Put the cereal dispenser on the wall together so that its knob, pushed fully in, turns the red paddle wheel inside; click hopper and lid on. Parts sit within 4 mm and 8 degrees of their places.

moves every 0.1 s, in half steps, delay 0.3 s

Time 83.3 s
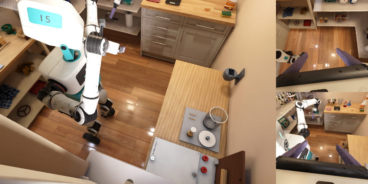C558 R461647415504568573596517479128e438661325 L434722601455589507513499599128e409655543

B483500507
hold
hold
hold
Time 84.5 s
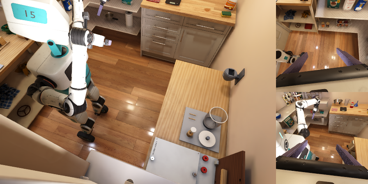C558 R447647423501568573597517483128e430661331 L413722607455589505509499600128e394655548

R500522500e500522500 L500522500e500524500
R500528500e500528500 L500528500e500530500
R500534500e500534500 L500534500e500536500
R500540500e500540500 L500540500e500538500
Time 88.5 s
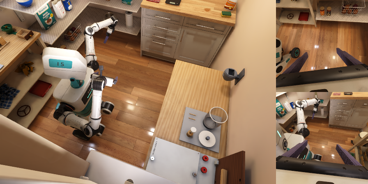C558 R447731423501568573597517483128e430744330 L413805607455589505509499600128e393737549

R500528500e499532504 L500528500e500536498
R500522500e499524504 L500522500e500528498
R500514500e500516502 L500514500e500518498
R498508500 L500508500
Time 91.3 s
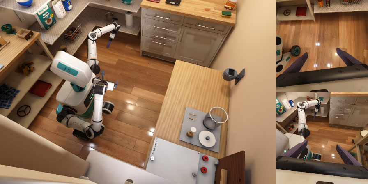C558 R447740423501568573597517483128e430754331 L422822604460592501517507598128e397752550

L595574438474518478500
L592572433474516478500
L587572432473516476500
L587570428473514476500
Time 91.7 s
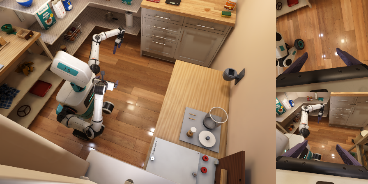C558 R447740423501568573597517483128e430754331 L443838593473595486535523591128e405763554

L584568422473512476500
L583566418473510476500
L581564416473508476500
L578564413473506476500
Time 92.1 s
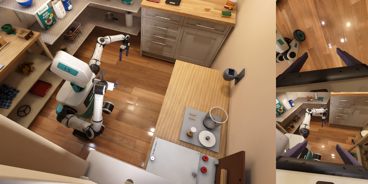C558 R447740423501568573597517483128e430754331 L462854578486594469550533580128e414772555

L576562411475504474500
L571562410475500474500
L569562408473498476500
L569562406475496476500
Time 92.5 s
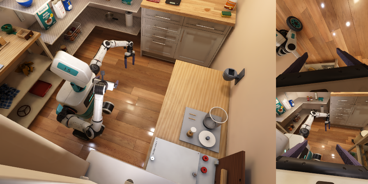C558 R447740423501568573597517483128e430754331 L482871556501586449563539567128e426781553

L567562407475492476500
L563564408475486476500
L558568406478484478500
L555570409478480480500
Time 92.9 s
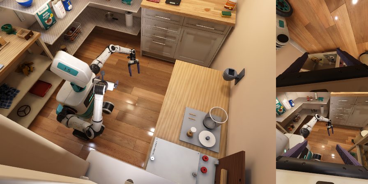C558 R447740423501568573597517483128e430754331 L496883538515574435569540561128e435789549

L549574410478476482500
L539582414483472485500e511578457
L530588419486468490500
L517594426487466494500
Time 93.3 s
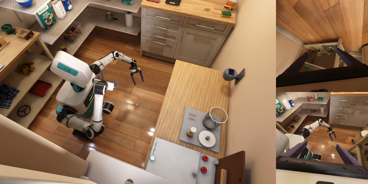C558 R447740423501568573597517483128e430754331 L509898518534558426568539562128e442804542

L502598431489466498500
L486602435494466503500
L475604439496466509500
L462604444498468513500
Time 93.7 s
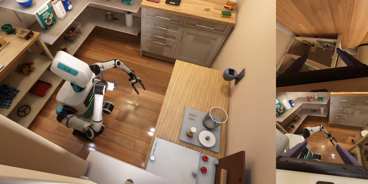C558 R447740423501568573597517483128e430754331 L515917500555545429557542571128e442823531

L450600448501470516500
L438596450501472518500
L432590449502476520500
L435576455502482520500
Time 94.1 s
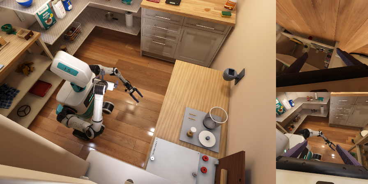C558 R447740423501568573597517483128e430754331 L510940486568546443535548581128e435840518

L443560464501486516500
L457544473500490512500
L471526483499494508500
L484514493501496506500
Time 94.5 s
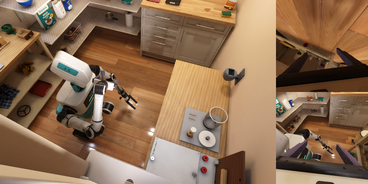C558 R447740423501568573597517483128e430754331 L494961474569558457511550586128e425851504

L493506495
hold
hold
hold
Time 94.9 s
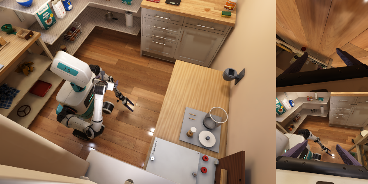C558 R447740423501568573597517483128e430754331 L488966471568562460504551586128e423852502

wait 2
L483506517503504506500
L460512536508508511500e501484542
L433516557511512518500
L411514569515518526500
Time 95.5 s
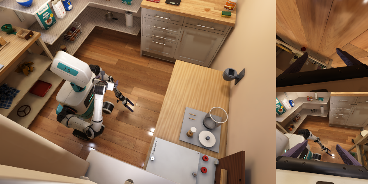C558 R447740423501568573597517483128e430754331 L488966471568562460504551586128e423852502

L396506576519522529500
L387498571521526529500
L383488564525530528500
L385482551527532528500
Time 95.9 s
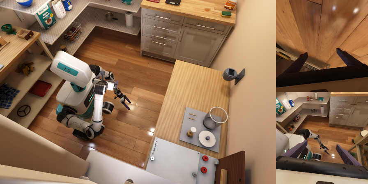C558 R447740423501568573597517483128e430754331 L475969482555574461506544590128e422846516

L417482527518524519500
L454488506510516510500
L470490501507510507500e415506503
L471490509509508504500e414506499
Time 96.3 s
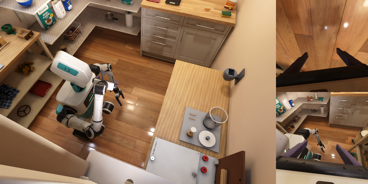C558 R447740423501568573597517483128e430754331 L447967497527591469519527594128e414833535

L473490517511508504500e439500499
L476492514511508504500e459498499
L473492511509508504500e467496500
L473492509509508504500
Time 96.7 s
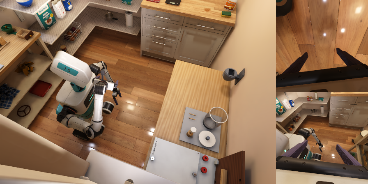C558 R447740423501568573597517483128e430754331 L440965498521594472525523594128e400834536

L460490513516508507500
L439484525528508509500
L428478539538506507500
L432480551540498507500
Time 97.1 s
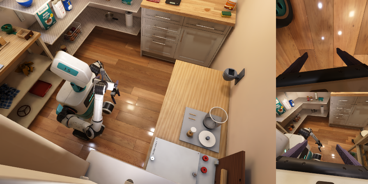C558 R447740423501568573597517483128e430754331 L433963502515597479531515594128e389832535

L440484553534492506500
L455488543525490506500
L469492530517492503500
L484498515509496503500
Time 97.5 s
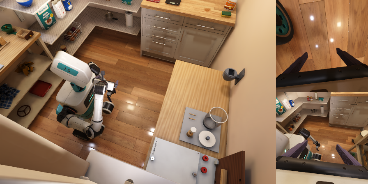C558 R447740423501568573597517483128e430754331 L418958511508600506532492594128e372831529

L495500505
hold
hold
hold
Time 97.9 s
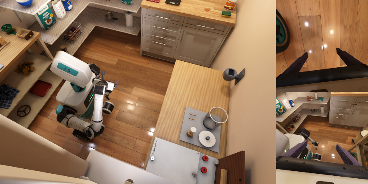C558 R447740423501568573597517483128e430754331 L412957516505599516528483595128e369831527

hold
hold
L502502498
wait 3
B501500503
B504500512
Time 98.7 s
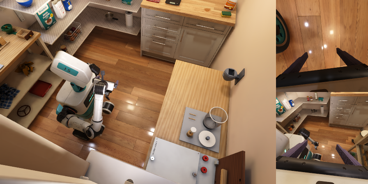C558 R447740423501568573597517483128e430754331 L412957516505599517528483595128e369831527

B508500526
L498500500 B512500540
B515501552
R500500502 B518501561
B520501567
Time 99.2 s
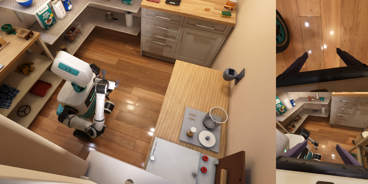C558 R448740426498568573598517486128e435754333 L411957517504599517524483596128e366831526

B521501571
L498500500500498500500 B521502572
B520502570
L500500500 B518501564
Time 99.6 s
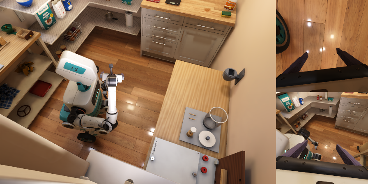C558 R455740438485568572598517504128e458754344 L401957521501599517506483598128e356831522

B516501556
B513501545
B509500533
L502500501 B505500519
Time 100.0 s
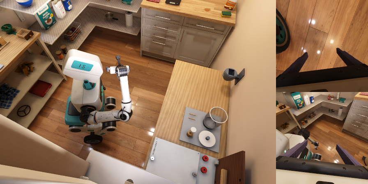C558 R459740453470568567595517525128e482754363 L388957523497599517485483597128e344831514

R501500498 B504500506
L502500501500502500500 B509500500
B521500499
B534500500
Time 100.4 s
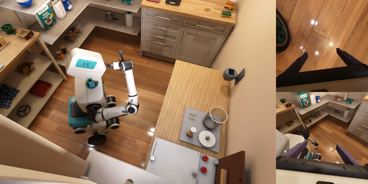C558 R459740462463568563592517535128e493754374 L382957523495599516474483595128e339831510

B545500500
B553500500
B559500500
B562500500
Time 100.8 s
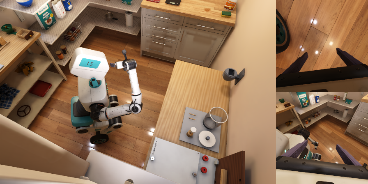C558 R468740463463568563592517535128e501754375 L391957525496599516475483595128e347831512

B562500500
B560500500
B555500500
B547500500
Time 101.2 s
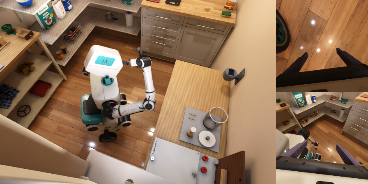C558 R493740469463568563592517535128e525754381 L415957530496599516475483595128e372831517

B537500500
B525500500
B513500500
B503500499
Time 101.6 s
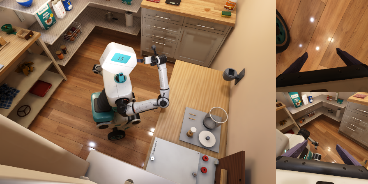C558 R517740474463568563592517535128e549754386 L439957536495599516475483595128e396831523

B499500495
B499500490
B500500485
B501500480
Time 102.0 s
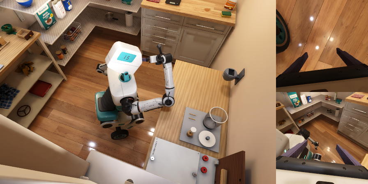C558 R524740476463568563592517535128e557754388 L446957538495599516475483595128e403831525

B501500474
R501500498 B501500469
B500500465
B500500461
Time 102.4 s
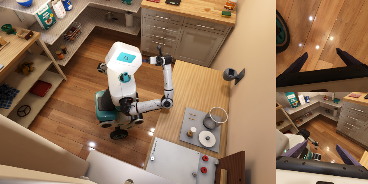C558 R525740472467568565594517530128e553754382 L451957538496599517480483597128e409831528

L502500500 B500500456
B500500451
B500500447
B500500443
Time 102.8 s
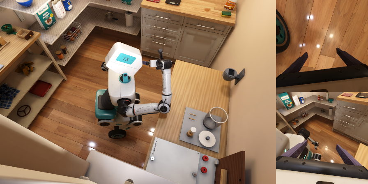C558 R528740465473568568596517521128e548754374 L461957538498599517490483598128e416831532

B500500440
B500500436
B500500433
B500500430
